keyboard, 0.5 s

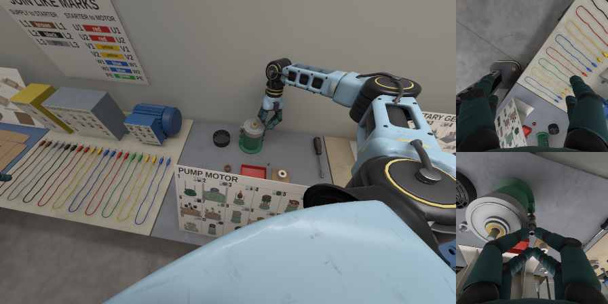R 180 517 476, 2 97 -24, 100 0 9, 4, tips 18 -10 130, 19 10 130, -19 6 130, -19 -4 131. L -495 329 75, 0 100 0, -44 0 90, 112, tips 19 66 131, 19 -66 131, -19 -66 131, -19 66 131. Base. Head -26 57. Camera 683, 0 84 54, 100 0 0

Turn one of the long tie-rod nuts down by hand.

R> a13 w9 e55 x4
